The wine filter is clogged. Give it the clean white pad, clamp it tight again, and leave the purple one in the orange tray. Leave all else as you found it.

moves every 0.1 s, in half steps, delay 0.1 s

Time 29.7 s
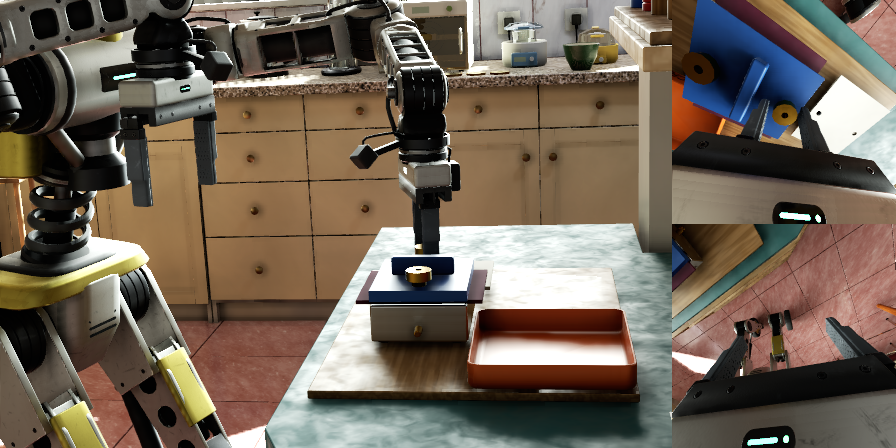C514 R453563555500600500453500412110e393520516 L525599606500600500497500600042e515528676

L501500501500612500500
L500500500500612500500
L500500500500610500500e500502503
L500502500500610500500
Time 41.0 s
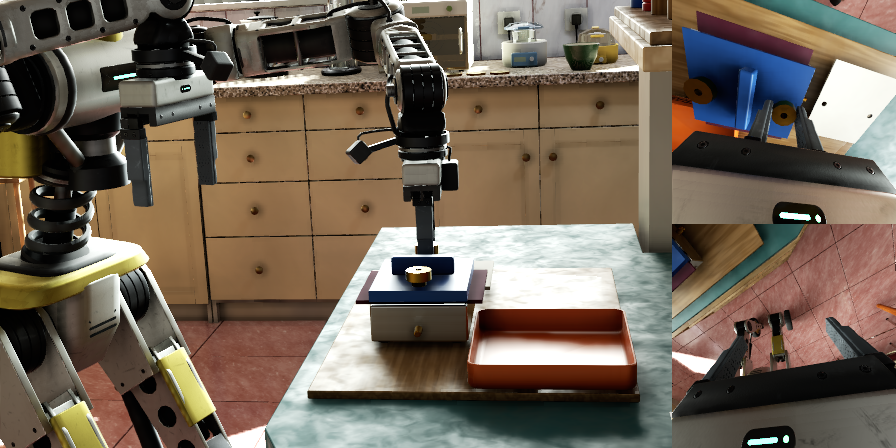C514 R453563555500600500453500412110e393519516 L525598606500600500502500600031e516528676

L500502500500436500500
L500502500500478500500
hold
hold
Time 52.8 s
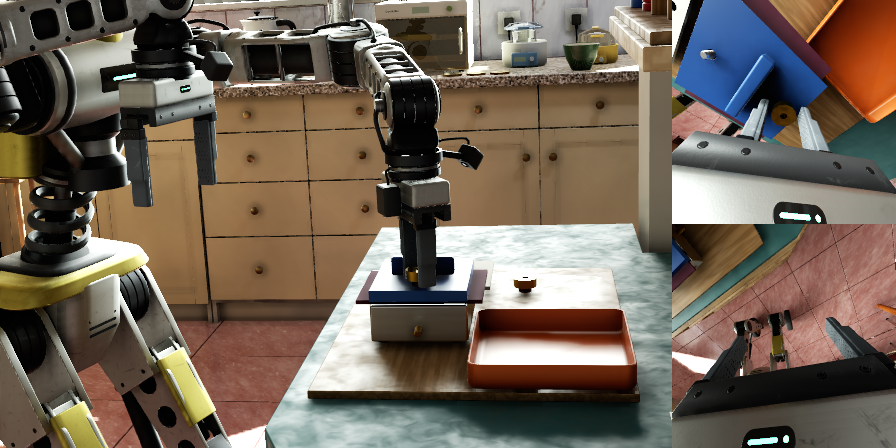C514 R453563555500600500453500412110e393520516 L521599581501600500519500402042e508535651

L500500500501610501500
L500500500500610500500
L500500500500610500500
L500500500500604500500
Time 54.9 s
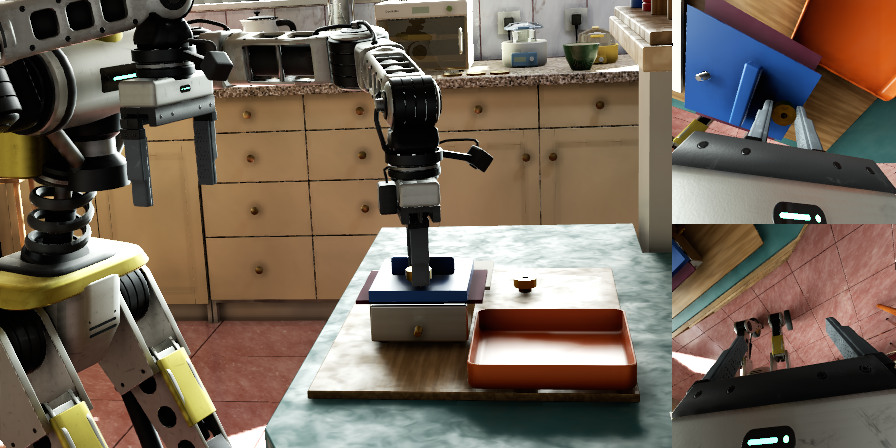C514 R453563555500600500453500412110e393520516 L521599581500600500514500401031e508536651

L500500500500390500500
L500500500500390500500
L500500500500390500500
L500500500500388500500
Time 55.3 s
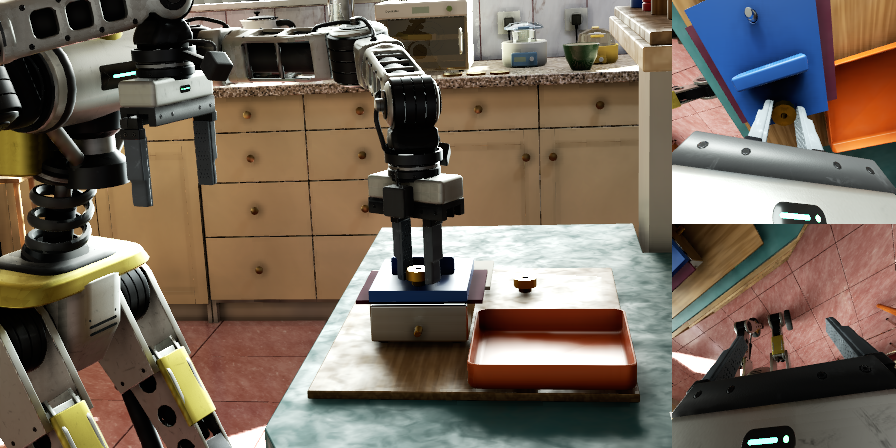C514 R453563555500600500453500412110e393519515 L521599581500600500583500444031e508534651

L500500500500388500500
L500500500500390500500
L500500500500390500500
L500500500500390500500
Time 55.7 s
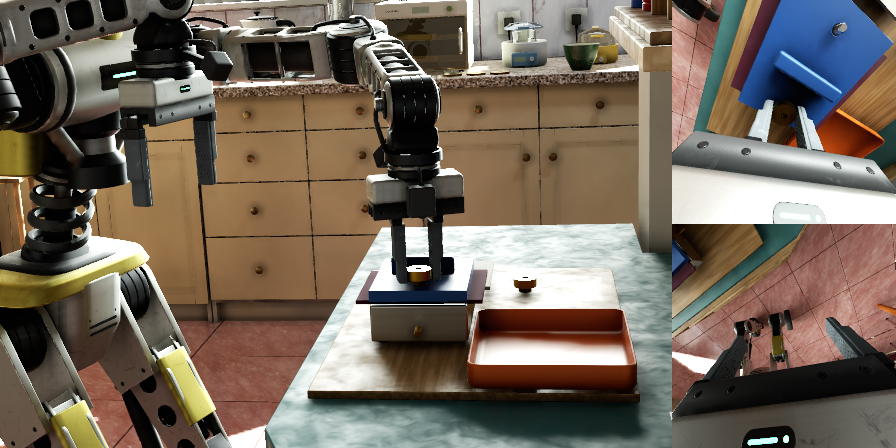C514 R453563555500600500453500412110e393519515 L521599581500600500597500524031e508534651

L501500499500390500500
L501500499500388500500
L501500499500388500500e497488500
L500500500500390500500
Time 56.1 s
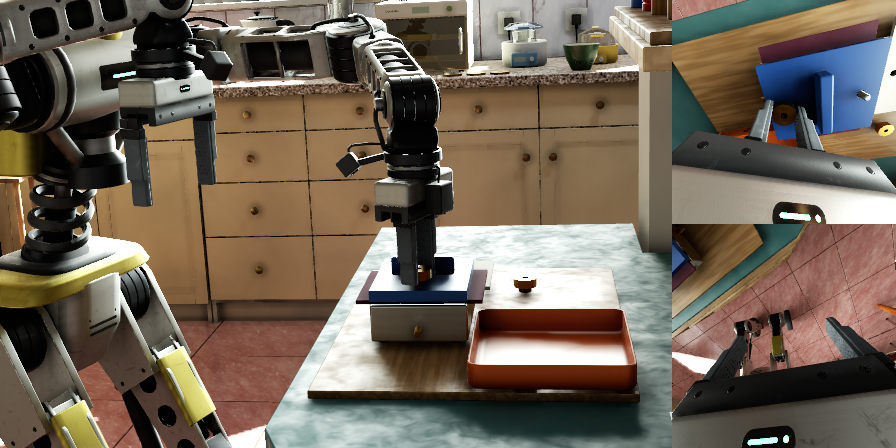C514 R453562555500600500453500412110e393519516 L521599581500600500548500588031e508533651

L500500500500390500500
L500500500500388500500
L501500501500388500500
L501500501500390500500
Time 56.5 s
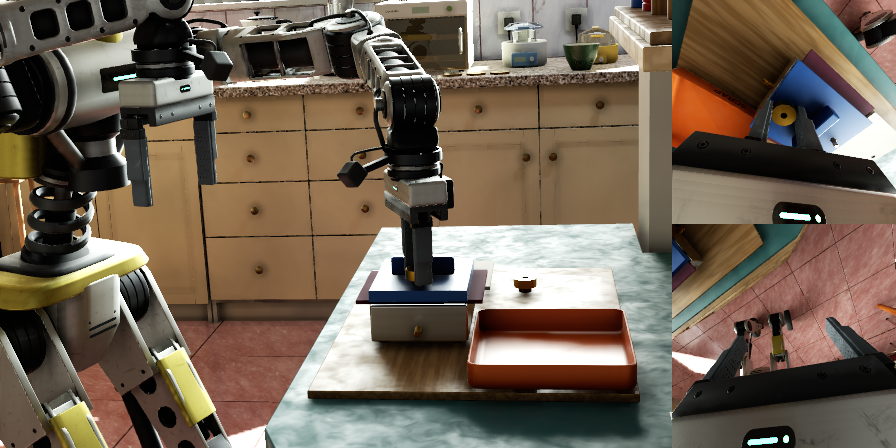C514 R453562555500600500452500412110e393520516 L521599581500600500467500594031e507531651

L501500501500390500500
L501500501500396500511
L501500501500436500500
L501500501500478500500
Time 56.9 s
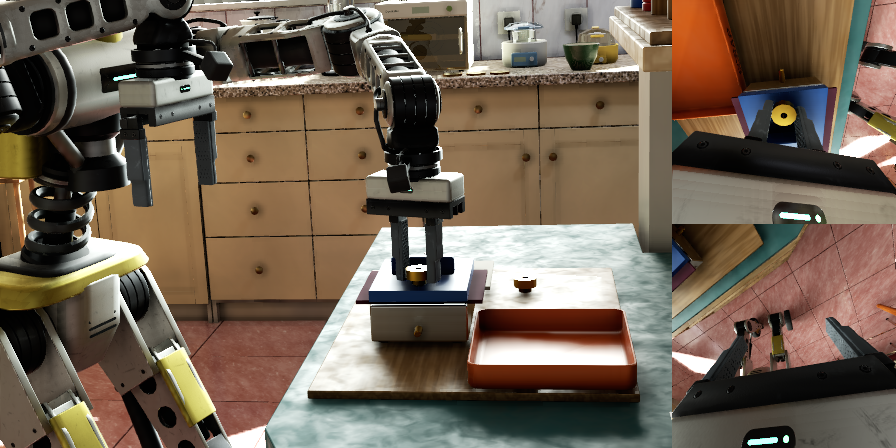C514 R453563555500600500453500412110e393520516 L521599581500600500409500541031e507530650

L500500500500496500500
L499500499500508500500
L499500499500546500500
L500500500500588500500
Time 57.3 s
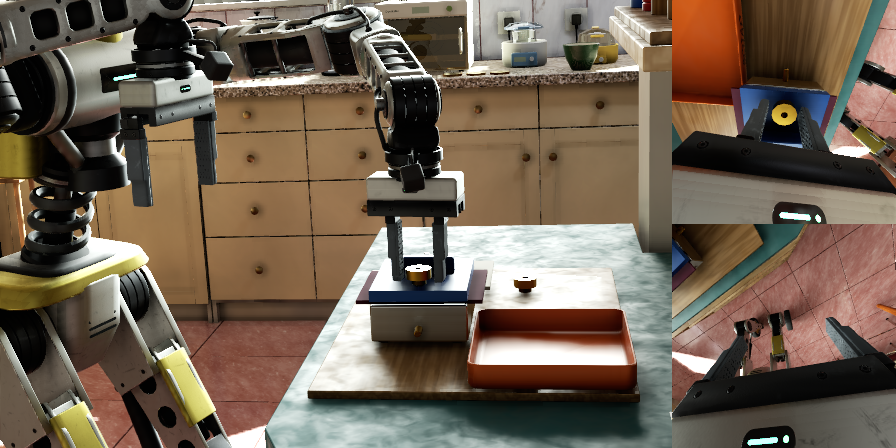C514 R453563555500600500453500412110e393520516 L521599581500600500406500533042e507530650

L500500500500608500500
L500500500500610500500
L500500500500610500500
L500500500500610500500
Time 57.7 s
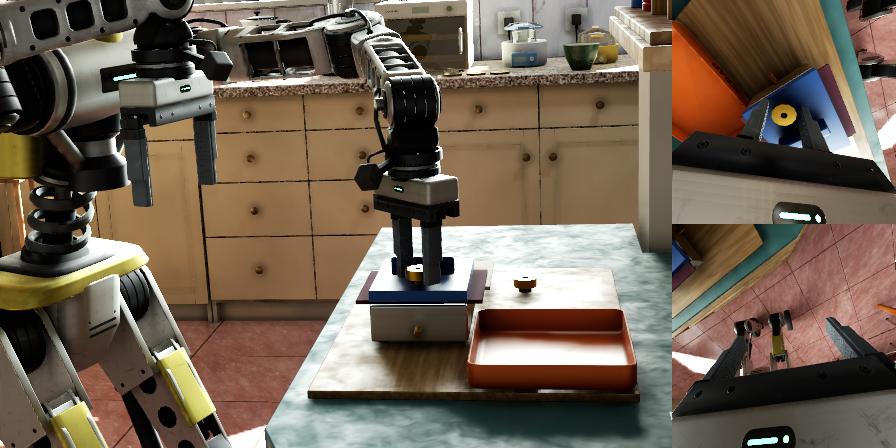C514 R453563555500600500453500412110e393520516 L521599581500600500452500588042e507531651

L500500500500610500500
L500500500500612500500
L500500500500612500500
L500500500500610500500
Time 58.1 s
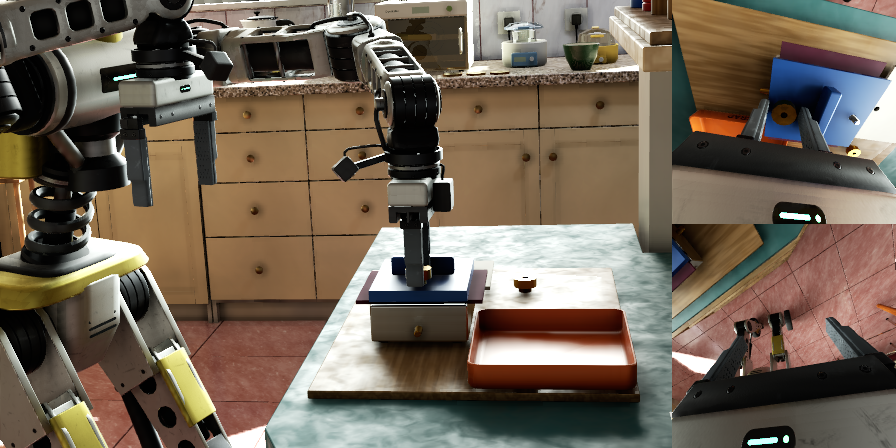C514 R453563555500600500453500412110e393520516 L521599581500600500533500594042e508533651

L500500500500610500500
L500500500500610500500
L500500500500610500500
L500500500500610500500
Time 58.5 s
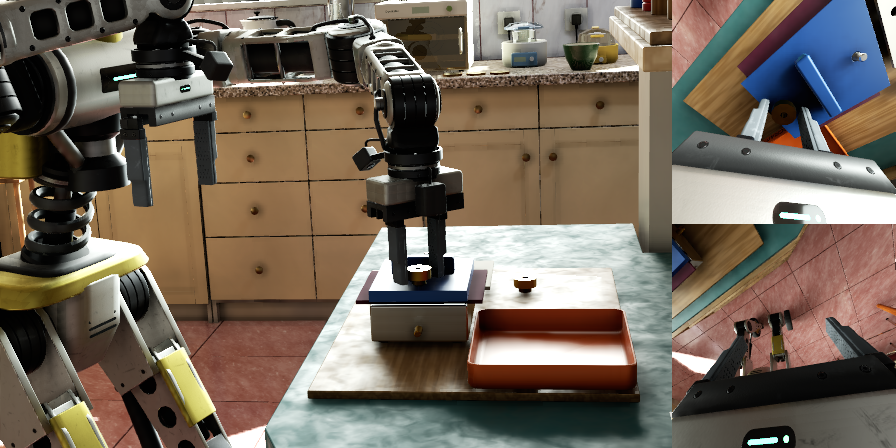C514 R453563555500600500453500412110e393520516 L521599581500600500592500539042e508534651

L500500500500610500500
L500500500500612500500
L500500500500612500500
L500500500500610500500
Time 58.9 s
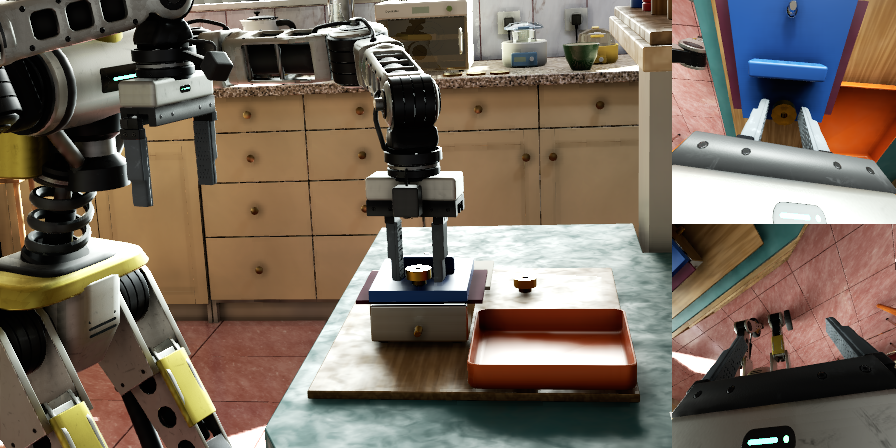C514 R453563555500600500453500412110e393520516 L521599581500600500590500457042e508535651

L500500500500610500500
L500500500500610500500
L500502500500610500500e501496499
L500502500501610501500
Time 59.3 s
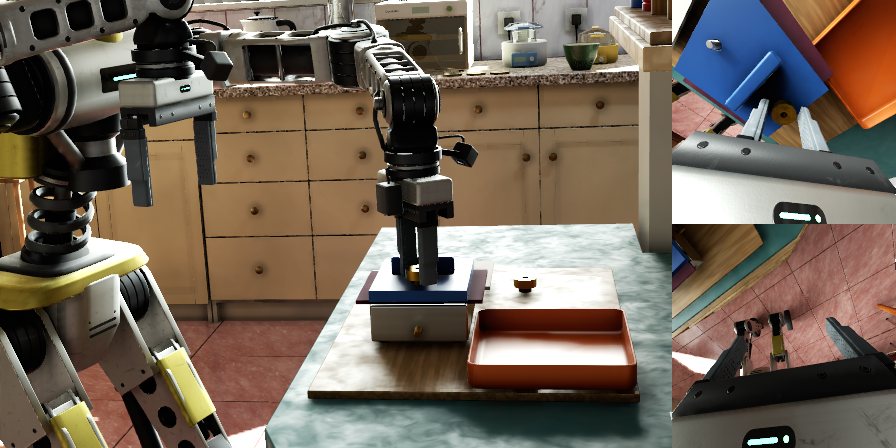C514 R453563555500600500453500412110e393520516 L521599581500600500529500404042e508535652

L500500500500610500500
L500500500500612500500
L501500501500612500500
L500500500500602500500
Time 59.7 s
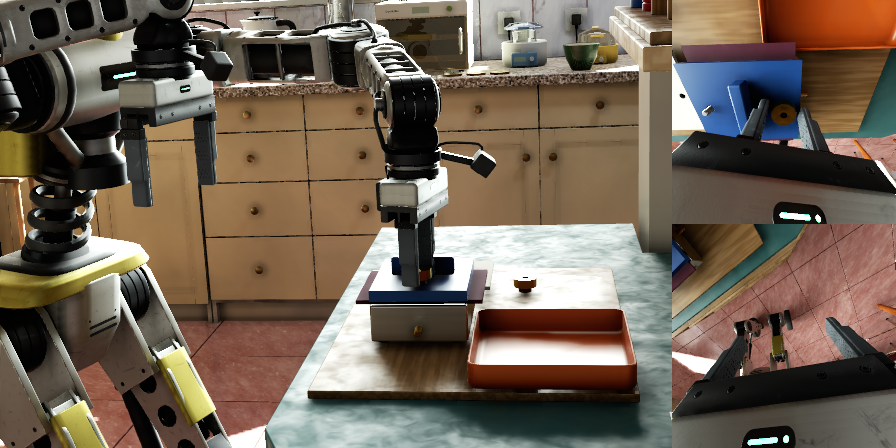C514 R453563555500600500453500412110e393519516 L521599581500600500449500414042e508535651

L500500500500564500500
hold
hold
hold
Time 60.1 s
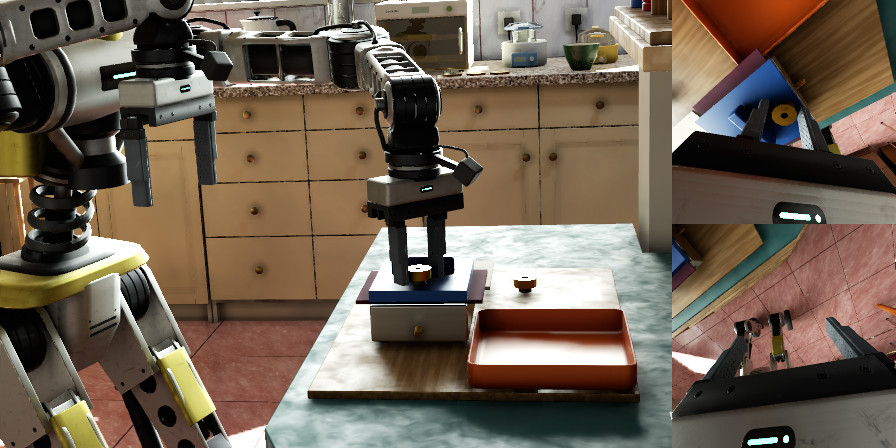C514 R453563555500600500453500412110e393519516 L521599581500600500414500449042e508536652

L500500500500500500460
L500500500500500500460
L500500500500500500470
hold
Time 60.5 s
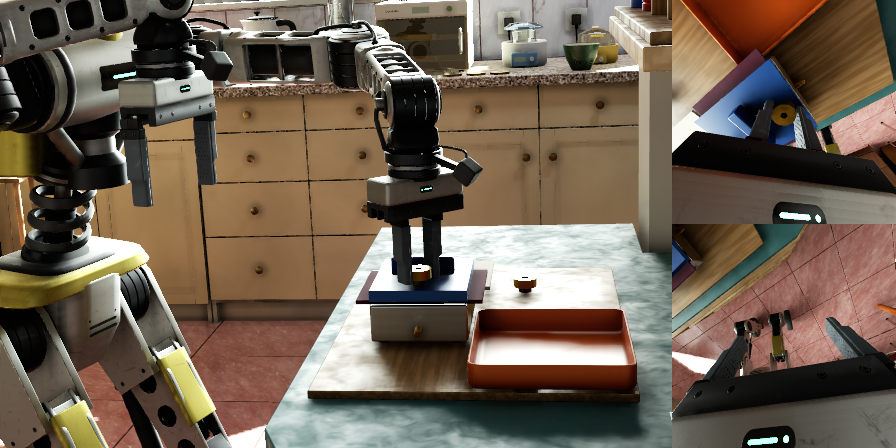C514 R453563555500600500453500412110e393519516 L521599581500600500414500449029e508536651

L500500500500476500500
L500498500500430500500
L500498500500400500500
L500498500500390500500
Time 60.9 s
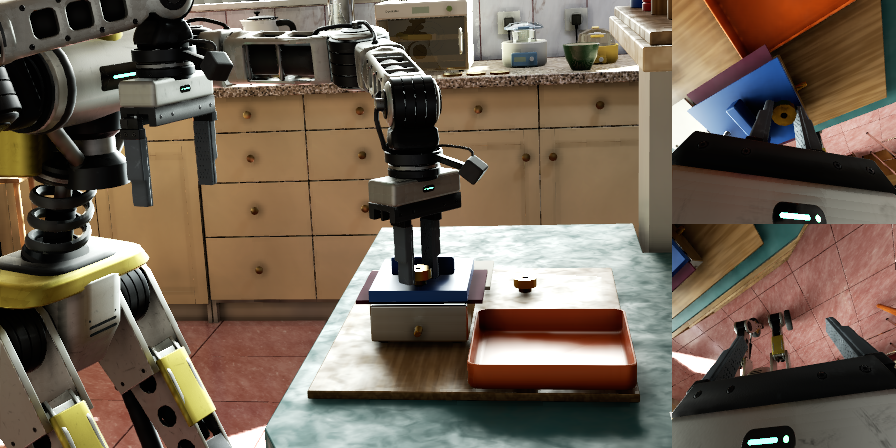C514 R453563555500600500453500412110e393519516 L521599581500600500429500430029e508536652

L500498500500390500500
L500498500500390500500
L500500500500390500500
L500500500500388500500
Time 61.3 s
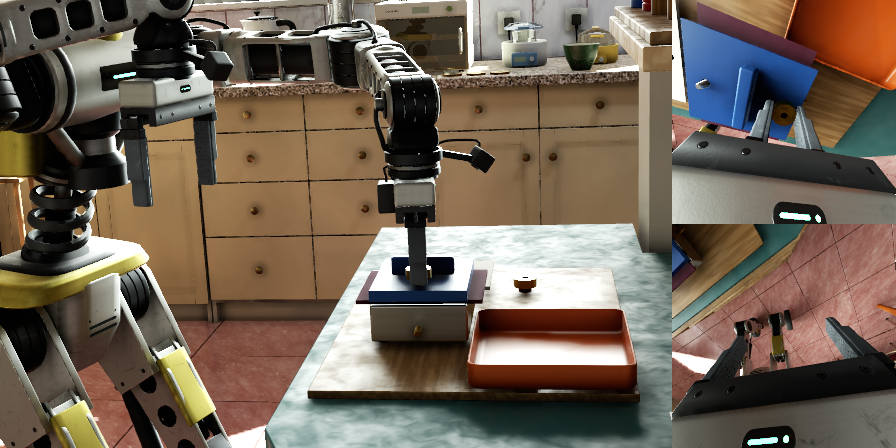C514 R453563555500600500453500412110e393519516 L521599581500600500503500400029e508535652

L500498500500388500500
L500498500500390500500
Re501500501 L500498500500390500500e499490499
L500498500500388500500
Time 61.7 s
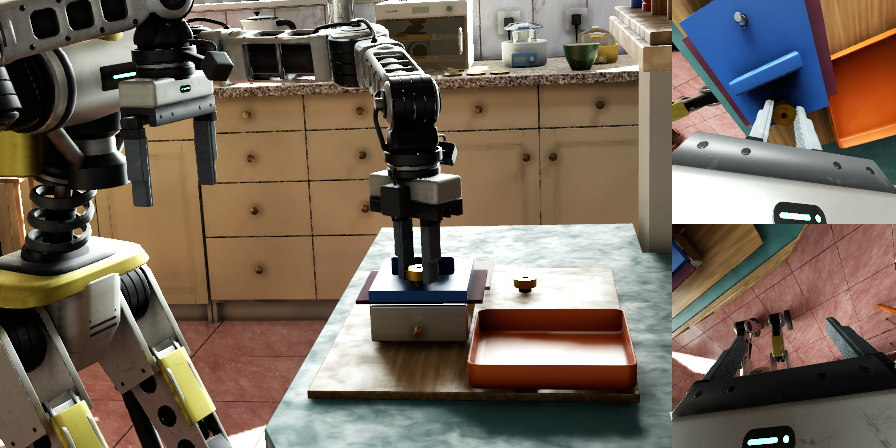C514 R453563555500600500453500412110e393519516 L521599581500600500583500444029e508534651

L500498500500388500500
L500498500500390500500
L500498500500390500500
L500498500500390500500
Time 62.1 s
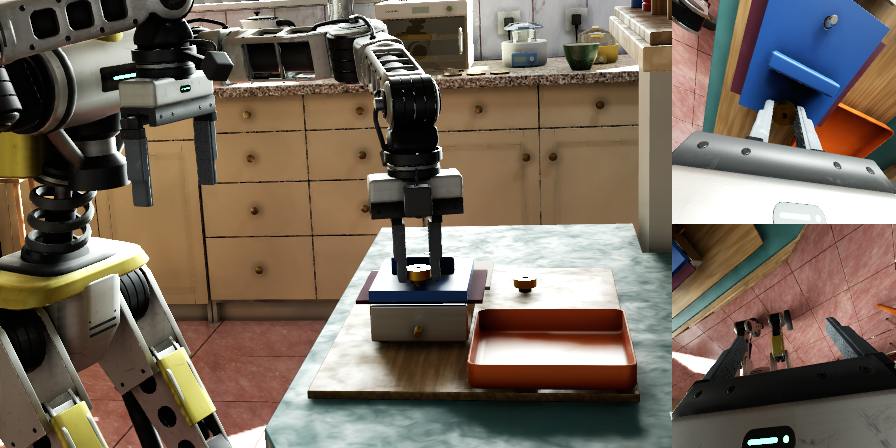C514 R453563555500600500453500412110e393519516 L521599581500600500599500513029e508533651

L500498500500390500500
L500498500500388500500
L500498500500388500500
L500498500500390500500
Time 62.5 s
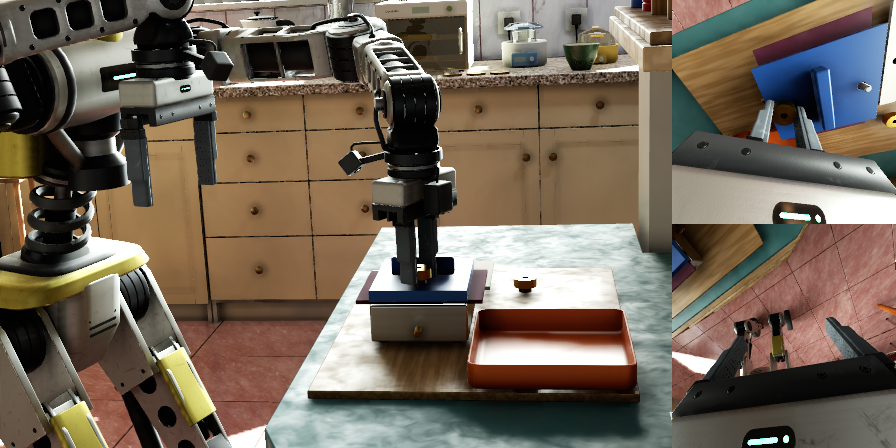C514 R453563555500600500453500412110e393519516 L521599581500600500556500583029e508533651

L500498500500390500500
L500498500500390500500
L500498500500390500500e497484500
L500498500500388500500
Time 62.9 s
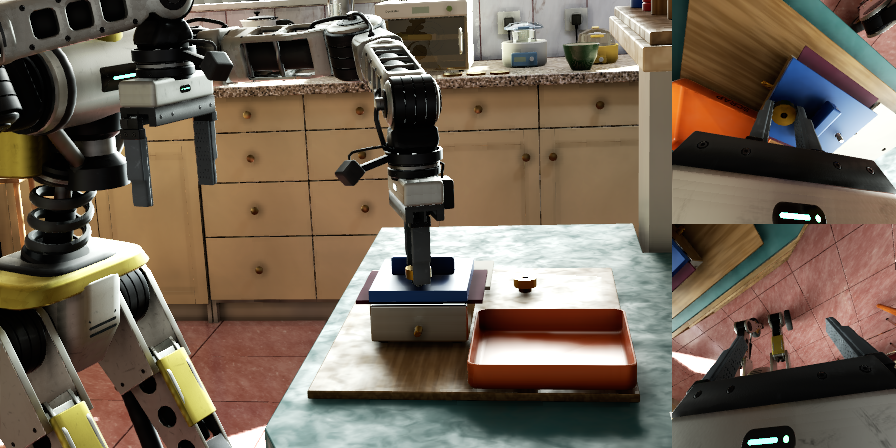C514 R453563555500600500453500412110e393519516 L521599581500600500477500597029e508532651

L500498500500388500500
L500498500500390500500
L500498500500414500513
L500500500500458500500
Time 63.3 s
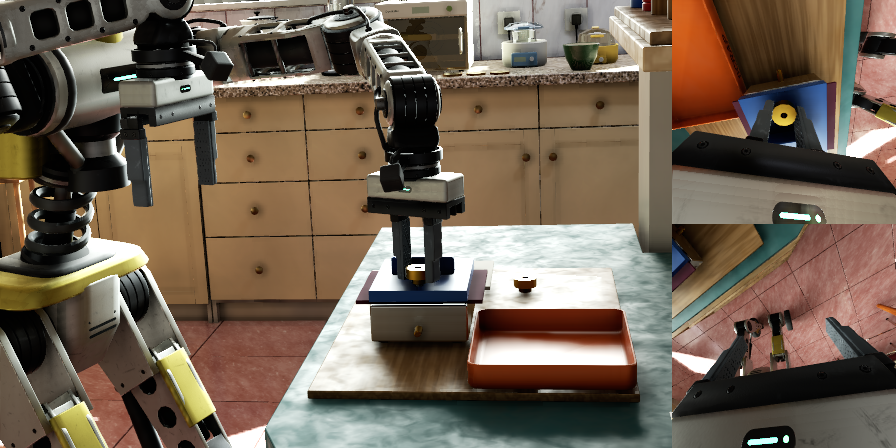C514 R453563555500600500453500412110e393520516 L521599581500600500412500548029e507530650

hold
hold
L499500501500526500500
L499500501500570500500
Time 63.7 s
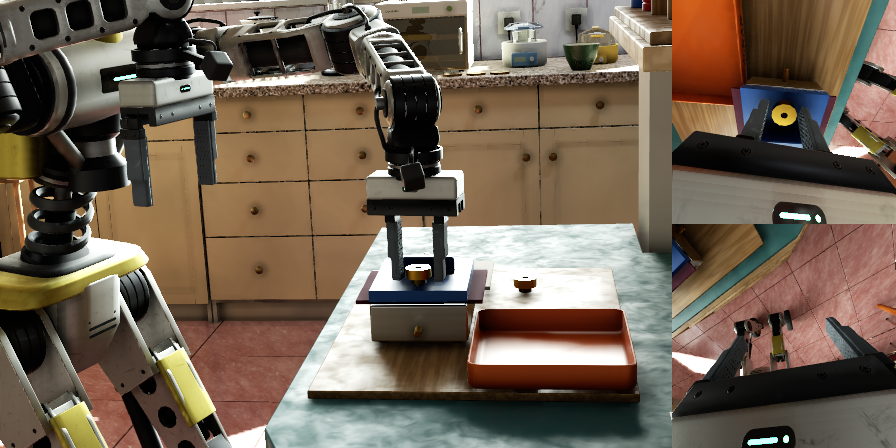C514 R453563555500600500453500412110e393520516 L521599581500600500405500531042e507529650

L500500500500600500500
L501500499500608500500
L500500500500610500500
L500500500500610500500
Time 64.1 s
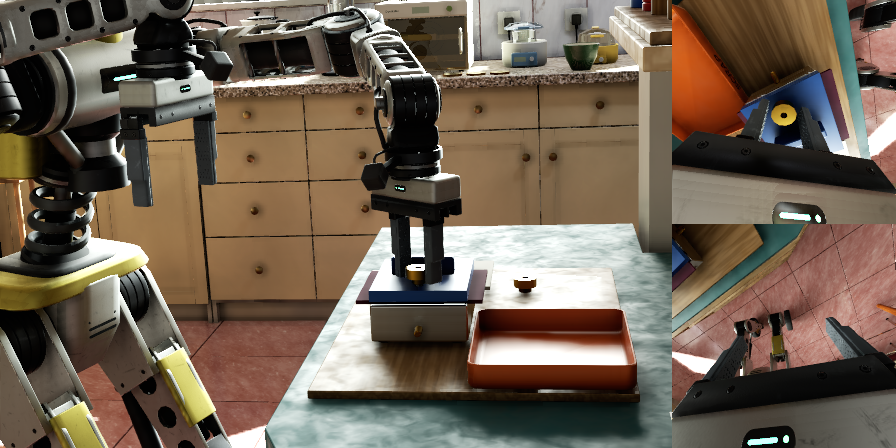C514 R453563555500600500453500412110e393520516 L521599581500600500443500582042e507531650

L500500500500610500500
L500500500500612500500
L500500500500612500500
L500500500500610500500
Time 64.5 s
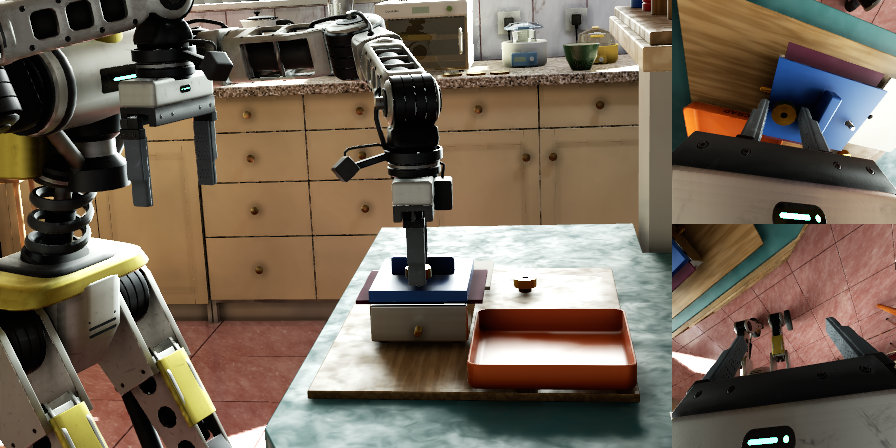C514 R453563555500600500453500412110e393520516 L521599581500600500533500594042e508532651

L500500500500610500500
L500500500500610500500
L500500500500610500500
L500500500500610500500
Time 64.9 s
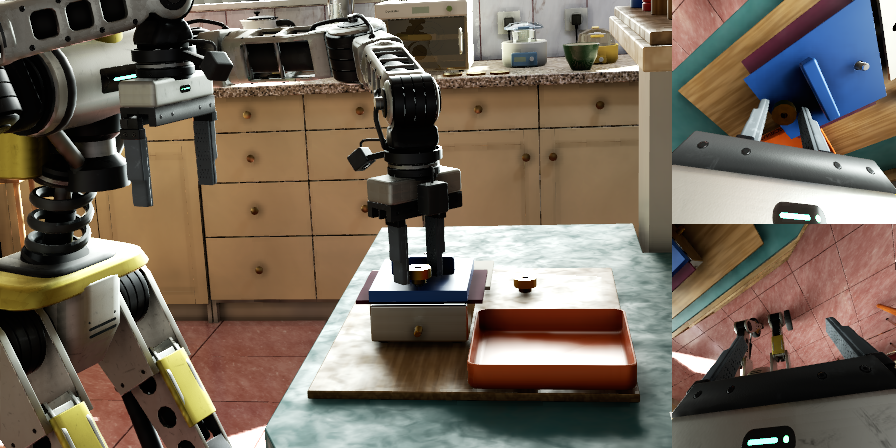C514 R453563555500600500453500412110e393520516 L521599581500600500588500548042e508533651

L500500500500612500500
L500500500500612500500
L500500500500610500500
L500500500500610500500
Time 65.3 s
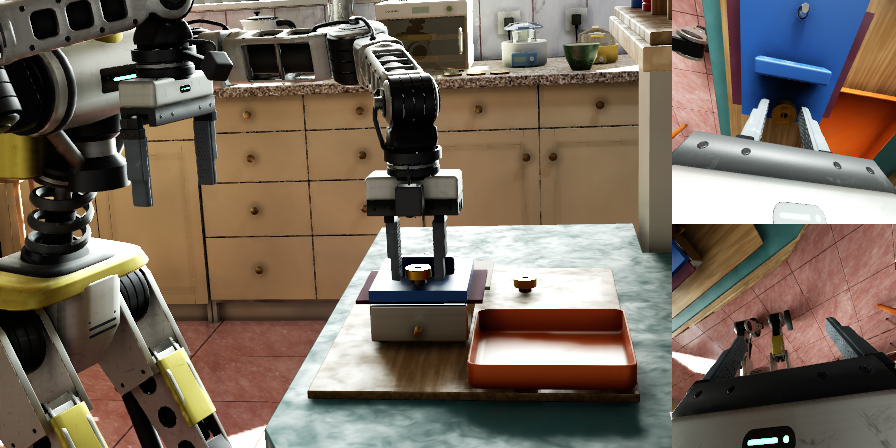C514 R453563555500600500453500412110e393520516 L521599581500600500590500457042e508534651

L500500500500610500500
L500500500501610501500
L500500500501610501500
L500500500500610500500
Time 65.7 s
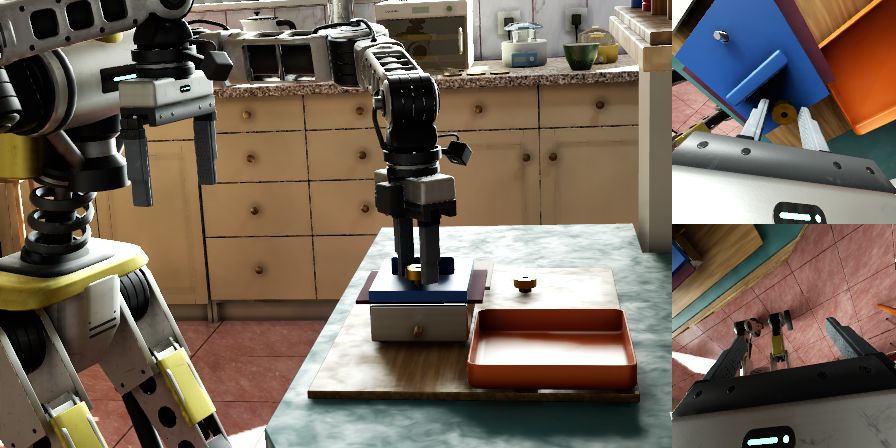C514 R453563555500600500453500412110e393520516 L521599581500600500529500404042e508535651

L500500500500612500500
L500500500500612500500
L500502500500610500500
L500502500500610500500
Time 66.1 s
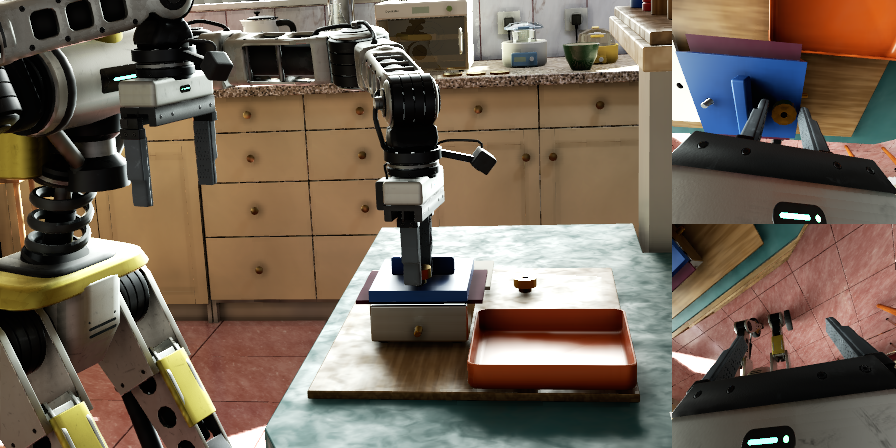C514 R453563555500600500453500412110e393520516 L521599581500600500458500409042e508536651

L500500500500586500500
L500498500500542500500
hold
hold
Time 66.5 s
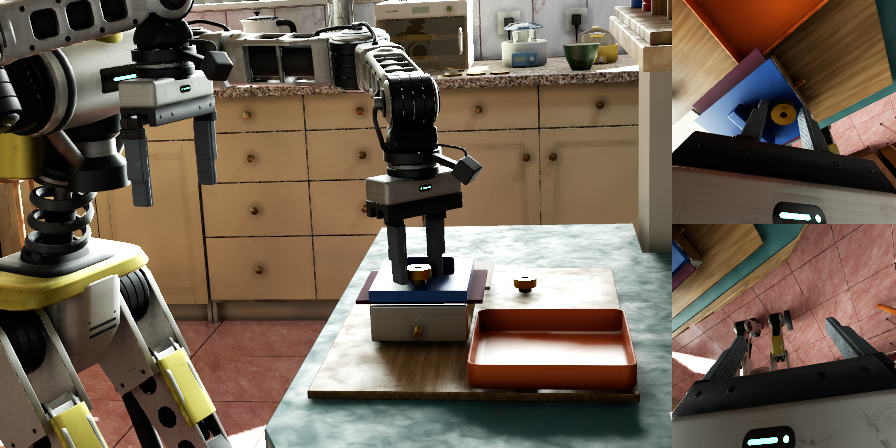C514 R453563555500600500453500412110e393520516 L521599581500600500414500449042e508536652

R504504507513510496490 L501500501500498500460
R507508513525518491481 L500500500500492500460
R507510515530522492500 L500500500500454500460e501492496
R509510517530524495491 L501500499500412500500
